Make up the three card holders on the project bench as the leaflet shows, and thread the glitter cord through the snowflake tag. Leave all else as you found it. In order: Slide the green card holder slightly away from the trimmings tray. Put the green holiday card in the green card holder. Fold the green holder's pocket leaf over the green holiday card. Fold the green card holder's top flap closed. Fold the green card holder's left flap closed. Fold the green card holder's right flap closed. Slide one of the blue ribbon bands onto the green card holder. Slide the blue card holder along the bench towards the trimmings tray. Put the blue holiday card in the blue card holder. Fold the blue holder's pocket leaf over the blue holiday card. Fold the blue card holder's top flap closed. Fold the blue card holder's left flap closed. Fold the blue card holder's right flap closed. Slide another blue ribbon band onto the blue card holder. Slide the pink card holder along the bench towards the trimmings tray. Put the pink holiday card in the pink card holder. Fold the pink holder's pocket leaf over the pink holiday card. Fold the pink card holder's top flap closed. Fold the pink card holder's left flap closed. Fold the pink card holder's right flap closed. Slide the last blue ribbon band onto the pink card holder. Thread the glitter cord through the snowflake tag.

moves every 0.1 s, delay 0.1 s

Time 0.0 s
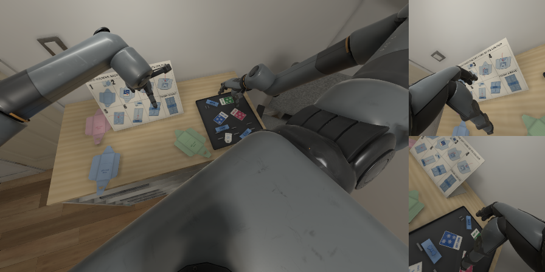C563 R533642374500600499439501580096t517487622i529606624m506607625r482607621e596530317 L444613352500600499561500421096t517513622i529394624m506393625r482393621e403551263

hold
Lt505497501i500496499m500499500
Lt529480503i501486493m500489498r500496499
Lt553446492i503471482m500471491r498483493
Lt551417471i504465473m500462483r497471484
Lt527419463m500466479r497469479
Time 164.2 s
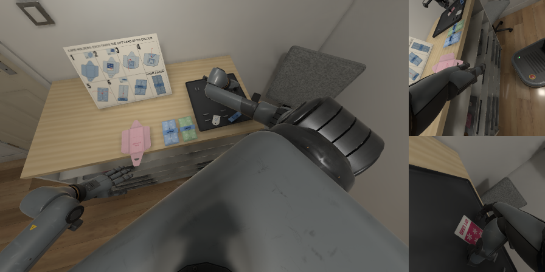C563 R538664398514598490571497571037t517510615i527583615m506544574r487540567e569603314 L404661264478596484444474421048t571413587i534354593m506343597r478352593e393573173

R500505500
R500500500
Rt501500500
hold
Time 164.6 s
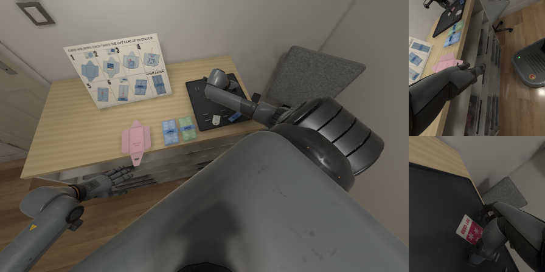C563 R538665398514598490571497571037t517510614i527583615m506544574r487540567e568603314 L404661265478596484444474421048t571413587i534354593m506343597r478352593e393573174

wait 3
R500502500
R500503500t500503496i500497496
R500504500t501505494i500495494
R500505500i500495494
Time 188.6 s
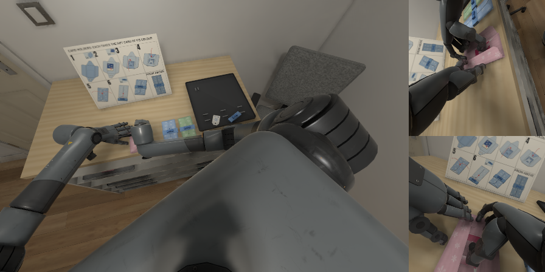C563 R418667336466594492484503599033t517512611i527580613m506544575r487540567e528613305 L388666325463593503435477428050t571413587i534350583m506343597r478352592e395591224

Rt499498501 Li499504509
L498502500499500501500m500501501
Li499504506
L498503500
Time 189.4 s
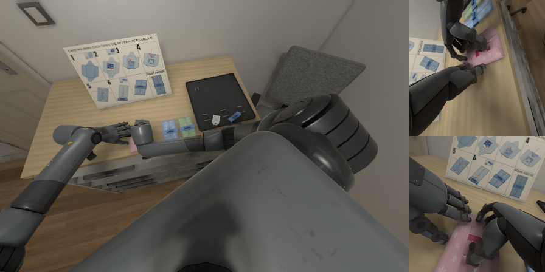C563 R418667336466594492485503599033t517512611i527580613m506544575r487540567e528613305 L388666325463593504435478428048t571413587i534353592m506344597r478352592e395591224

R511492501499498494500 L497506499i499504505
R521489503497496489500
R531492504496494485500t500501499
R533498504495494483500e512495513
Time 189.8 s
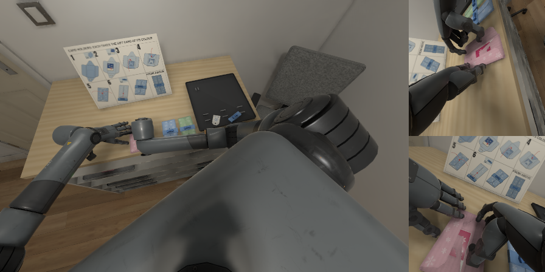C563 R426664336478597488481507598035t517510612i527580613m506544575r487540567e531613307 L388666325464593505434479428047t571413587i534354593m506344598r478352592e396591223

R529504504495495484500e507494512 Li500503504
R517508503497496489500 Li500503503
R505510501499498495500 Li500503503
R500509500 Li500503502
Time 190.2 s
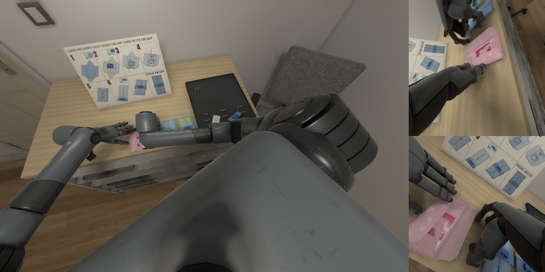C563 R437666337497598482477516596034t517512611i527580613m506544575r487540567e535611311 L388666325464593505434479428047t571413587i534354593m506344598r478352592e395591223

R498506500 Li500503502
R495505499i500501500 Li500503502
R493504498499500499500 Li500502501
R494504498i500503501 Li500501499
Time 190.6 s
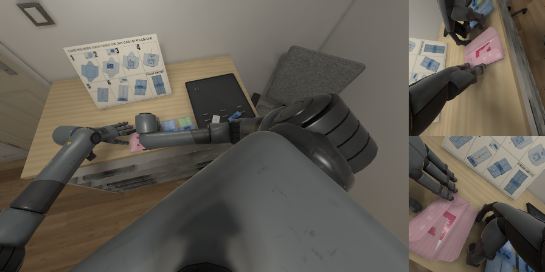C563 R436667337497599483477516596033t517512611i527579611m506544575r487540567e533611311 L388666325464593505434479428047t571413587i534354593m506344598r478352592e395591223

R495503499 Li500500498
R495500499 Li500500498
R495497499i500504502 Li500499497
R493493499i500504502 Li500499497
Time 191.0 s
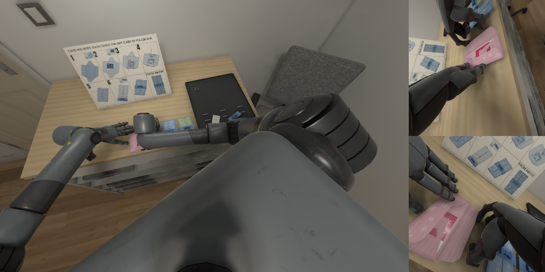C563 R435667337498598483478516596033t517512611i527579612m506544575r487540567e532611311 L387666325464593505435478427048t571413587i534353592m506344597r478352592e395591223

R491490498 Li500499496
R488490496 Li500499496
R484492494i500502500 Li500498495m500499500
R481497491 Li500498495
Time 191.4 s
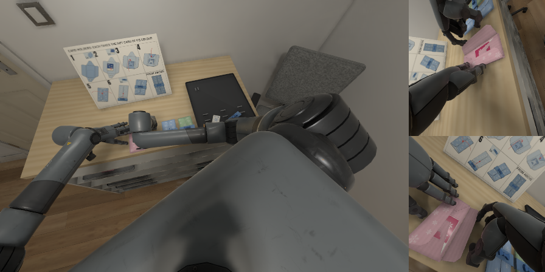C563 R432662336498599483478516596035t517512611i527582613m506544575r487540567e530610311 L387666325463593504435478427048t571413587i534353591m506344597r478352592e395591223

R480503487i500501500 Li500498494
R484506485
R490505483i500499500
R495507482i500498500 Li500500498m500501501
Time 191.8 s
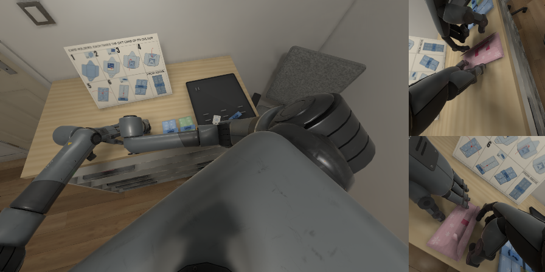C563 R426663330498598482477517596035t517512611i527583613m506544575r487540567e524610308 L388667325464593504435478427050t571413587i534351586m506342596r478352592e396591223

R497509484i500498499 Li500501500
R499509490i500498499 Li500501502
R500508495e501500500 Li500501503m500500499
R500506497 Li500501505
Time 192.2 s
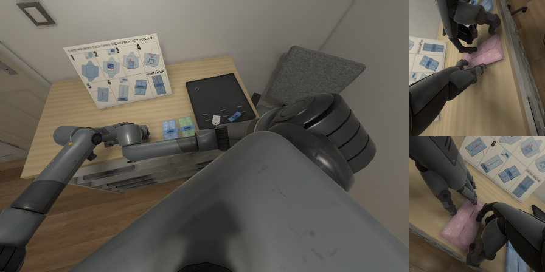C563 R424666324498599483477516596034t517512611i527581611m506544575r487540567e522611306 L388667325463593504435478427049t571413587i534351585m506343596r478352592e396591223

Ri500499502 Li500502505
Li500503505
Li499504506
Li499504506
Ri500499502 L499501499i499504507
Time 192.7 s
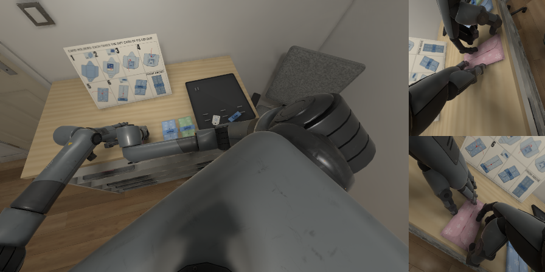C563 R424666324497599483477515596034t517512611i527581611m506544575r487540567e522611306 L388667325463593505435478428049t571413587i534352589m506344597r478352592e396591223

L498497499m500499497
L498494500i499504506m500498495
Ri500500502 L498491500499501501500m500499497
L498493503500505501500m500499498
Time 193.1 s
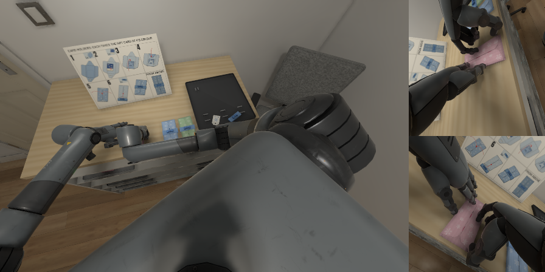C563 R424666324497599483477515596034t517512611i527580612m506544575r487540567e522611306 L388665325463593503435476428047t571413587i534355593m506345599r478352592e395590223

L498497505500511501500i500501500
Ri500501502 L498499508500517502500i500499498
R501506499 L498499511501521502500i500498497
L499499512501523502500i501496495
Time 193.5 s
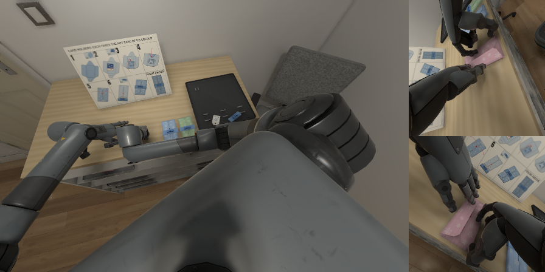C563 R424666324497599484477515596034t517512611i527580612m506544575r487540567e522611306 L387663327462592510425475439044t571413587i533358597m506346601r478352592e394588225

L500499511501521502500i501496494
L501501508501514501500i501496494
Ri500502503 L500504505501507500500i500499498
L499507503500503500500i500497496
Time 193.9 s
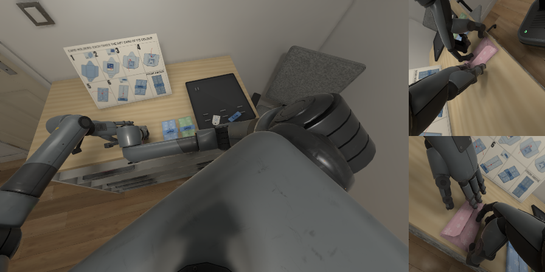C563 R424666324497599484477515596033t517512611i527579612m506544575r487540567e522611306 L387662332465591522411474463046t571413587i534355594m506346601r478352592e395586232

L499509501
L499507500i500497495
Ri500503502 Li500499498
L500503500m500497496
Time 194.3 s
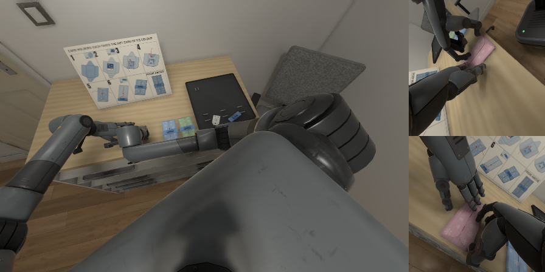C563 R424666324497599484477515596034t517512611i527580613m506544575r487540567e522611306 L387665333465591523410475465047t571413587i534353591m506346600r478352592e396586234

Li500499497m500497495
Lm500496494
Lm500496494
Ri500503501 Li500498496m500497494
L500503500i500498496m500498497
Li500499496m500500499
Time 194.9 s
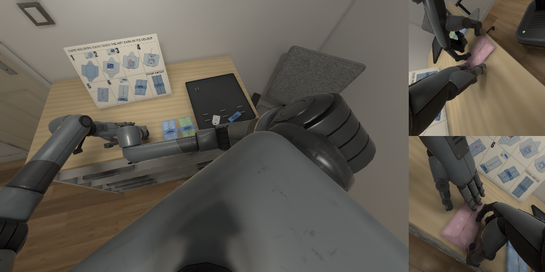C563 R424666324497599484477515596034t517512611i527580612m506544575r487540567e522611306 L387665333466591523410475465048t571413587i534354592m506343597r478352592e396586234

Ri500504502 L500504500i500498496m500500499
R501504499 Li500498495m500499499
R501500500 L500504500i500497494
R502496501t501503497i500498498 Li500497493
R508487504t500509496i499491496 L501504498i500497493m500499498
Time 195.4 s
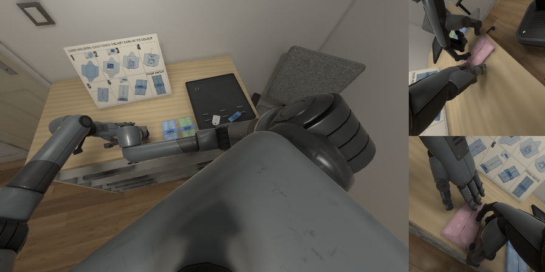C563 R424665324497599483477516596035t517512611i527582613m506544575r487540567e523611306 L387665333466591524410476465048t571413587i534353591m506344597r478352592e396586234

R516479506500499500500t500512497i499487496 L502503496i500497494
R528481509501498500500t500511499i499489498 L504502493
R538486512501498500500t500510500e537501510 L505502490i500498495m500499498
R545492515502497500500i499495500 L505502488i500498495
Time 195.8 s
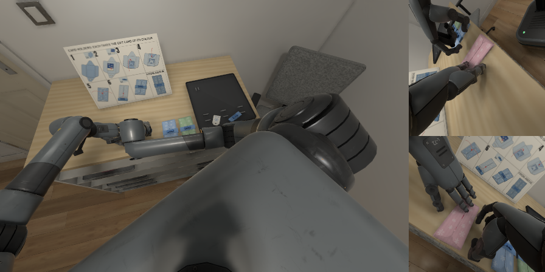C563 R432658326498599483476516596018t517522608i526571609m506544575r487540567e530612308 L388666331467591524410476465049t571413587i534351588m506343597r478352592e396587232

R547496516502497500500t500499500i500498499 L505503488i500498496m500498497
R548497516502497499500t501502497i499491496m500500498r500500498 L505503488m500498496
R549498516502497499500t500497500i500498500m500500501r500501500e550489503 L505502488i500499496m500499497
R549499516502497500500t500501500m500500501e550485502 L504502489i500499496m500499497
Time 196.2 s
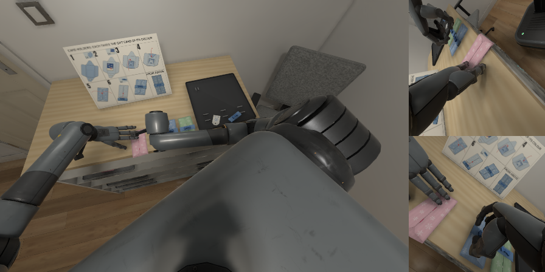C563 R452655333499599486471513595011t517527608i526565608m506544574r487540566e551611310 L390665326466591524410476464050t571413587i534351587m506343596r478352592e394588226

R548499516502496500500t501508498i500494498m500500499r500500499e549482499 L503502491i500499496m500499496
R548500516503496499500t500501500i500501500m500499500r500500501e548479497 L502502494i500499497m500498495
R549500516503497499500t501504499i500496499m500500499r500500499e547475496 Li500499497m500497494
R549500516502497500500t499497501i500504502m500500501r500500501e545471495 Li500499497m500497494
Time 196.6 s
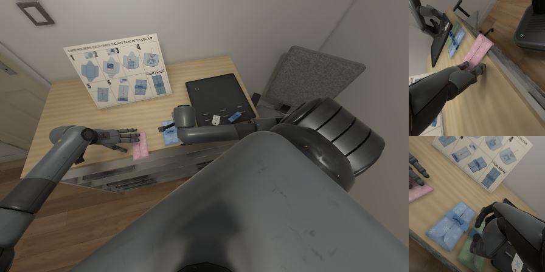C563 R474655340499599490466509594004t518531606i525560607m506544574r487540566e573603310 L392666323466591524410476464050t571413587i534351587m506343596r478352592e393588223

R548500516502497500500e543468493 Li500499497m500497493
R548500516502497500500e539465492 Li500499497m500497493
R548501516502497499500t500499501e535461493 Li500499497m500497493
R548502516503497499500 L500502499i500499497m500497493
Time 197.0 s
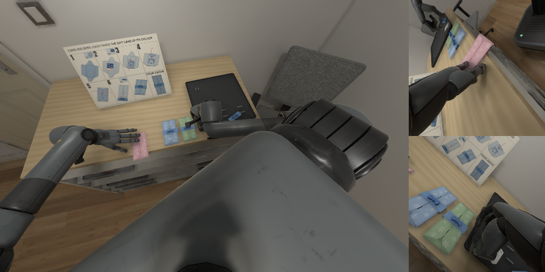C563 R496655347499600493462506592008t517529607i525563609m506544575r487540567e593588307 L392665323466591523410476464050t571413587i534351587m506341594r478352592e393588223

R548502516503497500500 Li500499497m500501501
R549503516502497500500 Li500500498m500502503
R548504516502497500500 Li500500498m500501502
R547505516502497500500 Li500500498
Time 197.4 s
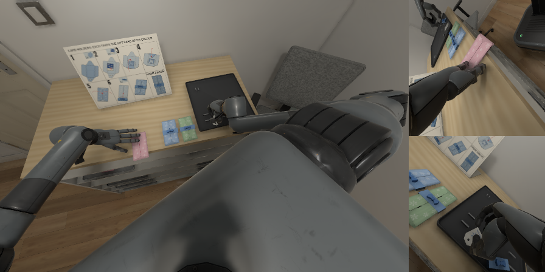C563 R518656354500600497457503590008t517529608i525564609m506544575r487540567e605570303 L392666323466591523410476465050t571413587i534351587m506342595r478352592e394588223

R545505515502497500500 Li500499497m500501501
R538507513502498499500e508484490 Li500499497m500502503
R530509510502498499500e504495492 Li500499497m500503503
R518509506e502502494 Li500499497m500503503
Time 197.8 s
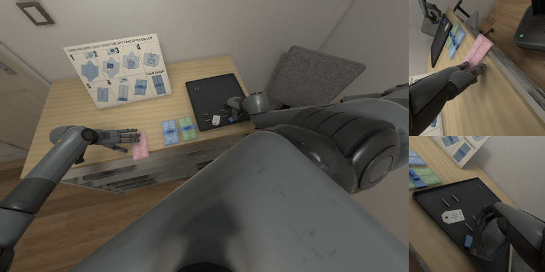C563 R537658361500600500453500589008t517529608i525564609m506544575r487540567e610560298 L392666323466591524410476465050t571413587i534351588m506342595r478352592e393588223

R508507503e501504496 Li500499497m500503503
R502504501e500504498 Li500499497m500503503
Re500502499 Li500499497m500503504
Li500499497
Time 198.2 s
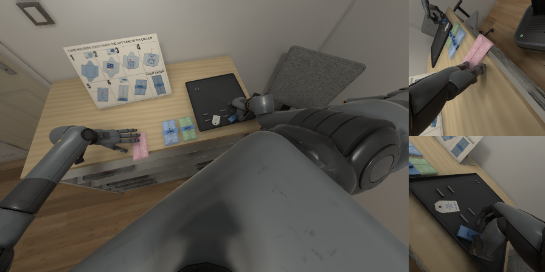C563 R542661363500600501452500588008t517529608i525564609m506544575r487540567e611561296 L392666323466591524410476465049t571413587i534351588m506343596r478352592e393588223

Li500499497
R500501500 Li500499497m500503505
R501504501 L499503499i500499497
R501506501499499501500 L499504499i500499497m500503504
R501507501 L500505499i500499497
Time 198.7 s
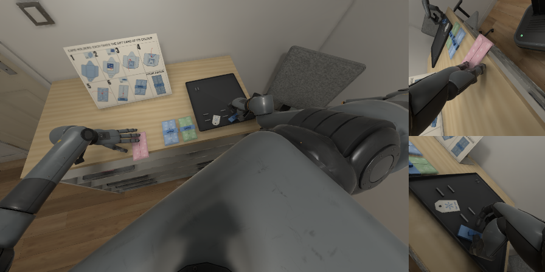C563 R543662363501600501453500588008t517529608i525564609m506544575r487540567e610562296 L392666323467591524410476465049t571413587i534351588m506343597r478352592e393588223

R501507501 Li500499497
R500505500 Li500499497
R500504500 Li500499497
R500503500 Li500499497
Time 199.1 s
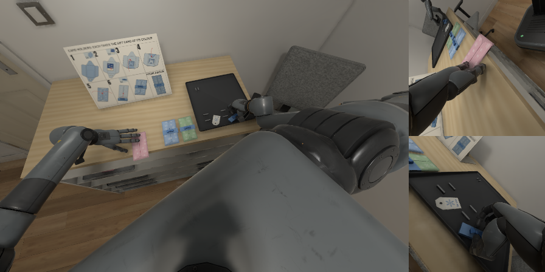C563 R543665363500600500452500588008t517529608i525564609m506544575r487540567e610564296 L392666323467591524409477465049t571413587i534351588m506344597r478352592e394588223

Li500499497
Li500499496
Rt500503500i500498500 Li500499496
Rt500505500i500495500 Li500499496
Rt500505500 Li500499496
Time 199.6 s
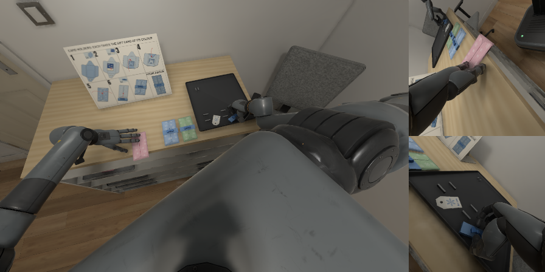C563 R543665363500600500452500588008t517529608i525563609m506544575r487540567e610564295 L392666323467591524409477465049t571413587i534351588m506344597r478352592e394588223

Ri500495500 Li500499496
Rt500502500i500495500 Li500499496
Rt500502500i500495500 Li500499496
Rt500503500i500495500 Li500499496
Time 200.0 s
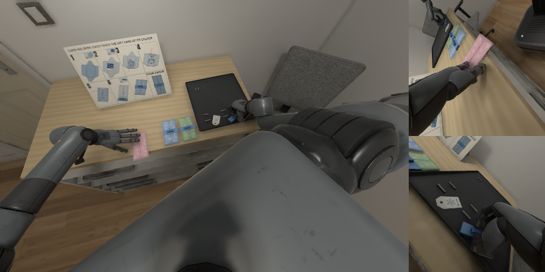C563 R543665363500600500452500588000t517534608i525557609m506544575r487540567e610564295 L392666323467591524409477465049t571413587i534351588m506344597r478352592e394588223

Rt500500499i500499499 Li500499496
Rt501502498i500498498m500500498r500500498 Li500499496
Rt501505497i500496497m500500497r500500497 Li500499497
Li500499497m500503504
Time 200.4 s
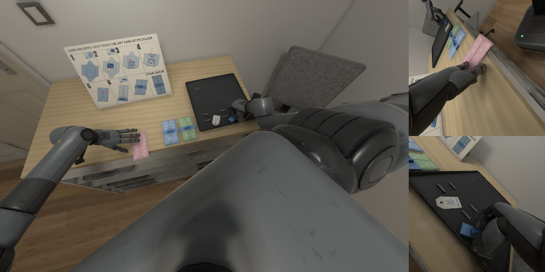C563 R543665363500600500452500588000t517534608i525555609m506544575r487540566e610564295 L392666323467591524409477465049t571413587i534351588m506343597r478352592e394588223

Rt501506498i500494498m500500497r500500497 Li500499497
Rm500500497r500500497 Li500499496
R499499501m500500497 Li500499496
R500497501i500494497m500500497r500500497 Li500499496
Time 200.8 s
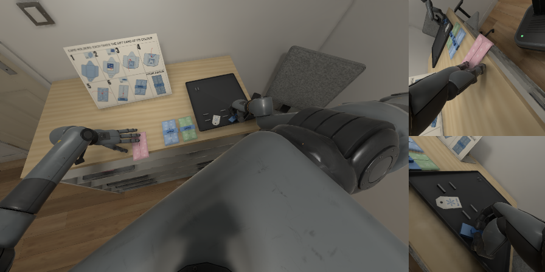C563 R543665363500600500452500588000t517535607i525555609m506544571r487541562e610564295 L392666323467591524409477465049t571413587i534351588m506343597r478352592e394588223

R500493501m500500497 Li500499497
R500490500 Li500499497
R499487500m500500497r500501497 Li500499497
R499485500 Li500499497
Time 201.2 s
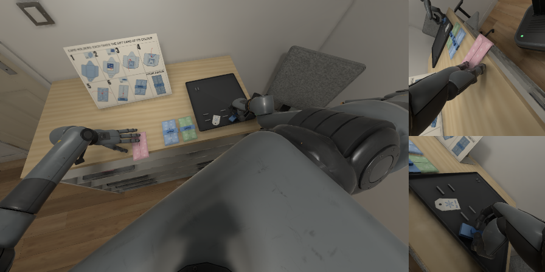C563 R543662363500600500452500588000t517535607i525555609m506544567r487541560e610561296 L392666323467591524409477465049t571413587i534351588m506343597r478352592e394588223

R499487500 Li500499497
R500490500m500501498r500501499 Li500499497
Li500499497
R500499501 Li500499497
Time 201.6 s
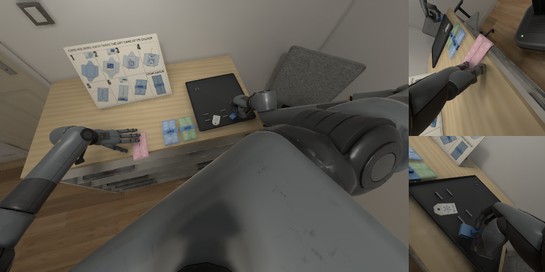C563 R543657363500600500452500588000t517535607i525555609m506544565r487542557e611556296 L392666323467591524409477465049t571413587i534351588m506343597r478352592e394588223

Li500499497
Li500499497
Li500499497
Li500499497
R496500498 Li500499496
R490500495500501500500e499504501 Li500499496
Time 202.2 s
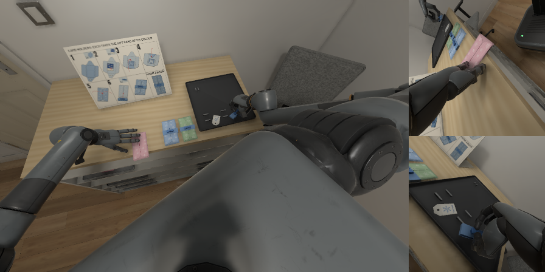C563 R543656363500600500452500588000t517535607i525555609m506545564r486542557e611556296 L392666323467591524409477465049t571413587i534351588m506343597r478352592e394588223

R480501490501503500500e498511501 Li500499496m500504505
R469501484501505500500 Li500499497
R461501479501506500500 Li500499497
R457501477501506500500 Li500499497
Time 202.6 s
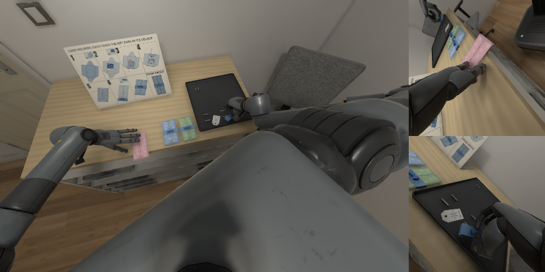C563 R534657358500600501456499590000t517535607i525555609m506545564r486542557e610561297 L392666323467591524409477465049t571413587i534351588m506344597r478352592e394588223

R455501476500507501500 Li500499496m500504505
R455501476500507501500e482544500 Li500499496
R456501477501506500500e477544501 Li500499496m500504506
R455501477501506500500e472546499 Li500499496
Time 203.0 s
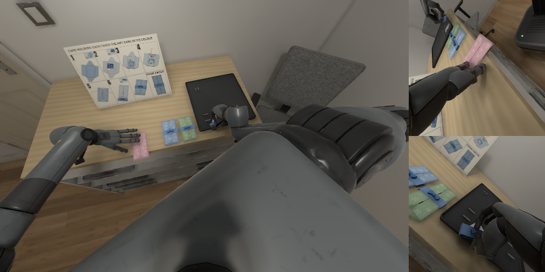C563 R515657348499600502465498594000t517535607i525555609m506545564r486542557e604579296 L392666323467591524409477465049t571413587i534351588m506344597r478352592e394588223

R455502476500507501500e467545497 Li500499496m500505506
R455502476500507501500e463543496 Li500499496
R455502476501506500500e459540495 Li500499496
R455502476501506500500e456536495 Li500499496m500504505
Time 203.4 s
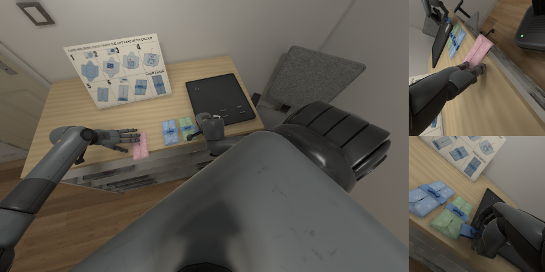C563 R495657337499600503475497597000t517535607i525555609m506545564r486542557e590599295 L392666323467591524409477465049t571413587i534351588m506344598r478352592e394588223

R455502476500507501500e454531494 Li500499496
R455502476500507501500e452527493 Li500499496
R455501476501507500500e450523492 Li500499496
R455501476501506500500e449518491 Li500499496
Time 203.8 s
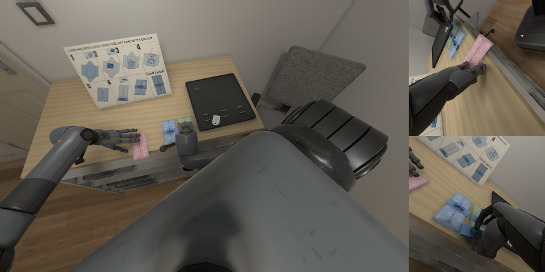C563 R475658326499600505485495599000t517535607i525555609m506545564r486542557e570613292 L392666323467591524409477465049t571413587i534351588m506344597r478352592e394588223

R455502477500506501500e450514490 Li500499496
R455502477500506501500e449510489 Li500499496
R455502475501506500500e450506488 Li500499496
R456503474501505500500i499494495e452501488 Li500499496
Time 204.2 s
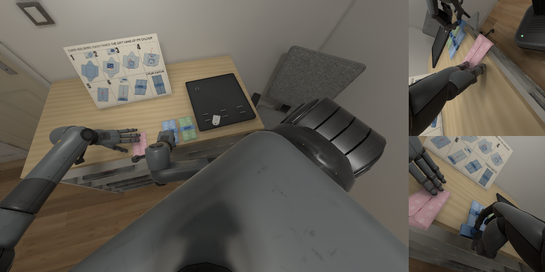C563 R455659316499600506495494600000t517535607i525555609m506545564r486542557e547620288 L392666323467591524409477465049t571413587i534351588m506344597r478352592e394588223

R459506473500504501500e456498487 Li500499496
R462510472e461496488 Li500499496
R468513475500501500500e467494498 Li500499496
R475516481e472492508 Li500499496
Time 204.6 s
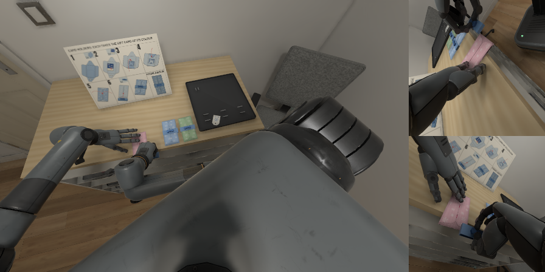C563 R437661304499600507501493600000t517535607i525555608m506545564r486542557e527619282 L392666323467591524409477465049t571413587i534351588m506344597r478352592e394588223

R483515490e482493511 Li500499496
R491511497e491495509 Li500499496
R497506500e497498506 Li500499497
Li500499497m500505506
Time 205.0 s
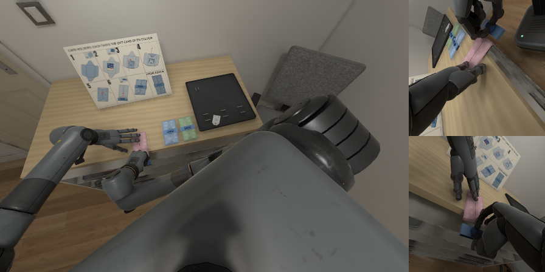C563 R429667298499600508501492600000t517535607i525555608m506545564r486542557e518616285 L392666323467591524409477465049t571413587i534351588m506344597r478352592e394588223

Li500499497
hold
Li500499496
Li500499496
Li500499496
Li500499496
